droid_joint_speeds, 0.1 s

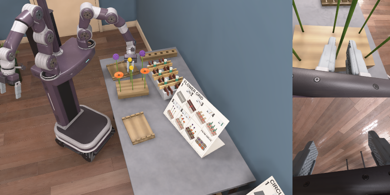R joints 82 -16 12 123 0 40 0, 103 -498 395, 5 -35 -94, 99 14 0, 94. L joints 40 16 80 64 -111 -67 -156, 406 230 146, 43 -76 -49, -86 -50 3, 22. Torso joints 708. Base. Camera 1264 -1018 1442, -35 60 -72, 87 50 0

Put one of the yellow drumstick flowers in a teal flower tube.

[0.00, 0.00, 0.01, 0.01, 0.00, -0.02, 0.00, 0.00, -0.13, 0.06, 0.02, -0.05, 0.13, 0.06, -0.02, 0.76, 0.007, 0.000, 0.000, 0.00]
